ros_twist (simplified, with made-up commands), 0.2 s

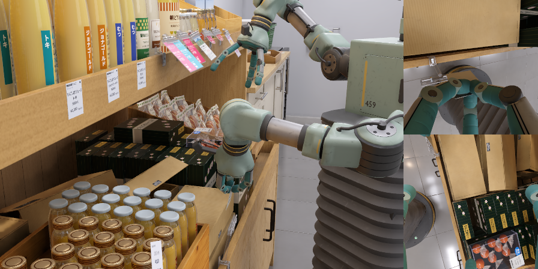R 350 -314 493, 43 4 -90, 7 -100 -1, 142, tips 0 -82 147, 71 41 147, -71 41 147. L 516 -96 262, -23 -46 -86, -23 -83 51, 0, tips 0 5 145, 5 -4 146, -7 -5 146. Camera 1102 805 704, -47 -84 -28, -87 49 0

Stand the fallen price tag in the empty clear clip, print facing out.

right_twist: {linear: {x: 0.000, y: 0.000, z: 0.000}, angular: {x: 0.00, y: 0.00, z: 0.00}}
right_gripper: {position: 0.142}
right_thumb: {thumb_x: 0.000, thumb_y: 0.000, thumb_z: 0.000}
right_index: {index_x: 0.000, index_y: 0.000, index_z: 0.000}
right_middle: {middle_x: 0.000, middle_y: 0.000, middle_z: 0.000}
left_twist: {linear: {x: 0.038, y: 0.056, z: -0.019}, angular: {x: 0.31, y: 0.33, z: -0.03}}
left_gripper: {position: 0.042}
left_thumb: {thumb_x: 0.000, thumb_y: 0.000, thumb_z: 0.000}
left_index: {index_x: 0.000, index_y: 0.000, index_z: 0.000}
left_middle: {middle_x: 0.000, middle_y: 0.000, middle_z: 0.000}
